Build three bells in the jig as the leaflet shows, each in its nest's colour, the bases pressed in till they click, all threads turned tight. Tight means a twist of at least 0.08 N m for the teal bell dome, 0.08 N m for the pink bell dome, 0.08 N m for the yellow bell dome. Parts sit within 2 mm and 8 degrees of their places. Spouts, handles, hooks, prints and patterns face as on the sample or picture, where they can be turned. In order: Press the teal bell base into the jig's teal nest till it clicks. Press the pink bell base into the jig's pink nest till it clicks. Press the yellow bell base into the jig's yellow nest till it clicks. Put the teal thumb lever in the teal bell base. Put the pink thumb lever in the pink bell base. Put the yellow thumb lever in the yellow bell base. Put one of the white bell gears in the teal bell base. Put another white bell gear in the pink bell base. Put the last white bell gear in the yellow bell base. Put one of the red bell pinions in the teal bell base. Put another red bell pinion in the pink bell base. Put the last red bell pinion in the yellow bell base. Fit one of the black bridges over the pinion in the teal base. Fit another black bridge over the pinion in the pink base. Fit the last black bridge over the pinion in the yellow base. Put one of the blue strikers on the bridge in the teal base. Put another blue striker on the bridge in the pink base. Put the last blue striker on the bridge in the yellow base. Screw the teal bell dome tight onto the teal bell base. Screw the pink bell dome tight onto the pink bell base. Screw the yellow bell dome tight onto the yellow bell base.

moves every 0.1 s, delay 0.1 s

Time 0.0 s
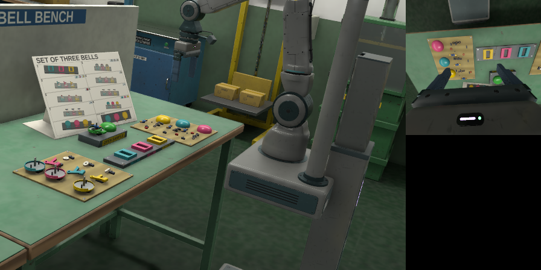C519 R497592658500600500457500410110e571499626

hold
B500500502
B500500508
B500500518
B500500529
R500500499 B500500538
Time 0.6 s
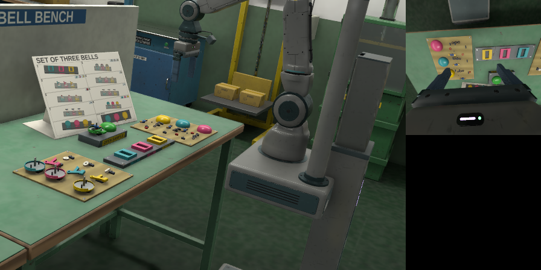C519 R496592656500600500459500409110e570499625

B500500546
R500500499 B500500553
B500500560
B500500567
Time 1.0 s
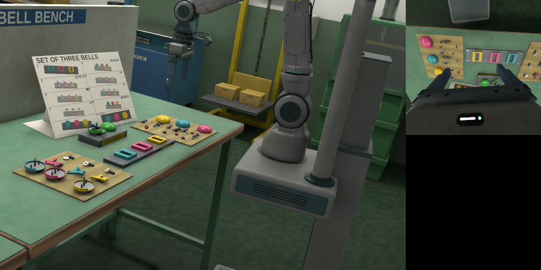C519 R491592643500600500470500405110e569499622

B500500573
B500500578
R500500499 B500500582
B500500586
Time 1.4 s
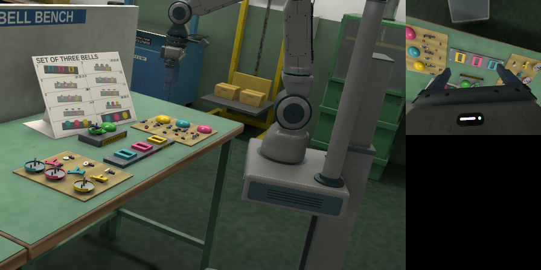C519 R488592621500600500490500401110e568499615

B500500588
B500500590
B500500590
B500500590
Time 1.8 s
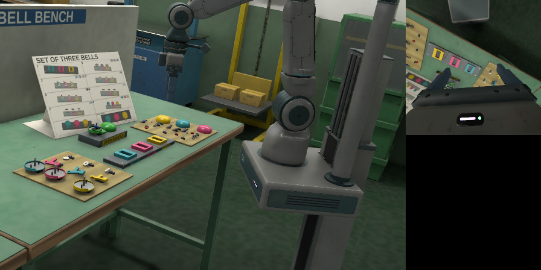C519 R489592593500600500514500401110e568499607

B500500588
B500500585
B500500581
B500500576
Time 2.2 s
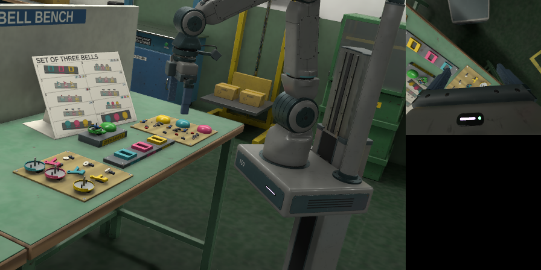C519 R497592567500600500538500407110e570499600

B500500571
B500500565
B500500558
R499500501 B500500550
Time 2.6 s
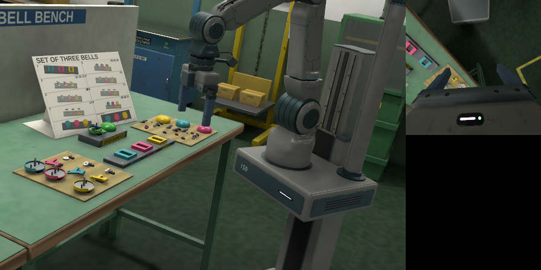C519 R508592547500600500556500417110e574499594

B500500541
B500500532
B500500524
B500500515
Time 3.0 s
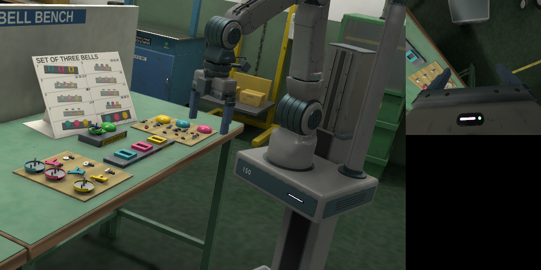C519 R517592536500600500565500424110e576499591

R499500501 B501500506
B509500500
B523500499
B539500499
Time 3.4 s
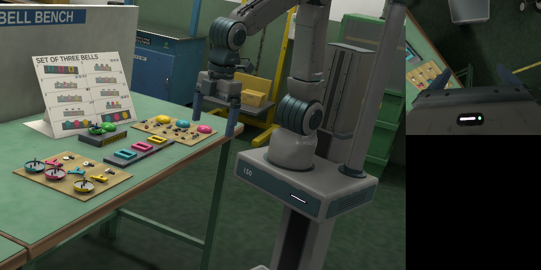C519 R519592534500600500567500426110e576499590

B551500500
B559500500
B563500501
B562500501
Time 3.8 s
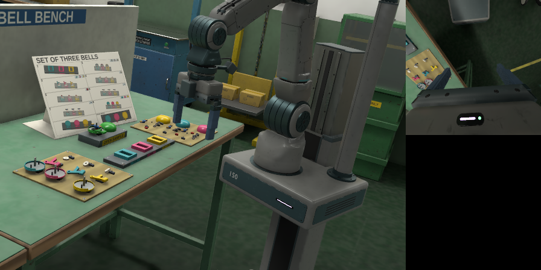C519 R505592521500600500567500426110e562499577

B557500501
B547500500
B534500500
R501499501 B518500500
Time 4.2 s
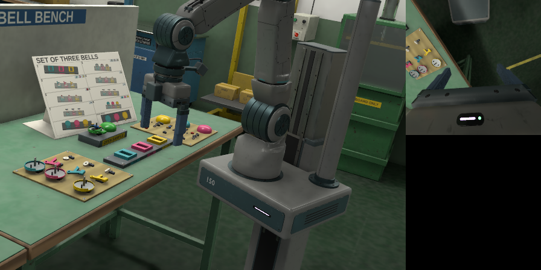C519 R487592505500600500568500426110e545499561

B505500497
B499500489
B499500476
B500500462
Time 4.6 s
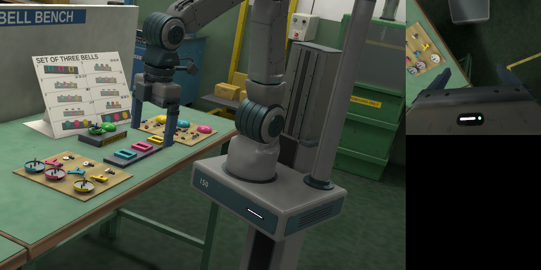C519 R484592503500600500567500426110e542499558

B500500450
R499500501 B500500440
B500500432
B500500426
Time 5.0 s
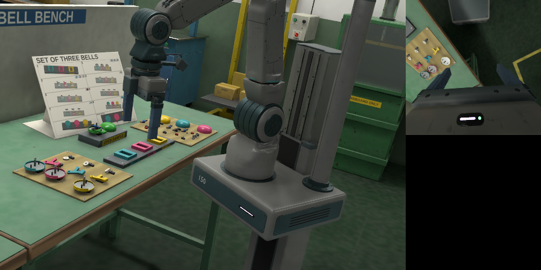C519 R475592514500600500557500418110e539499561

B500500421
B500500417
B500500414
R500500501 B500500415
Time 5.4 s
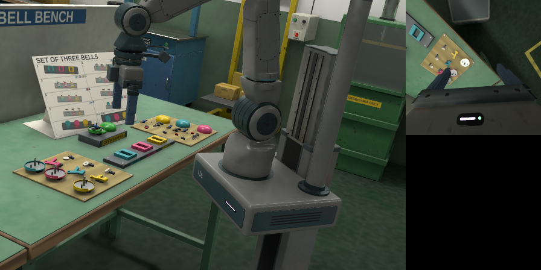C519 R462592535500600500538500408110e536499567

B500500418
B500500422
B500500428
B500500436
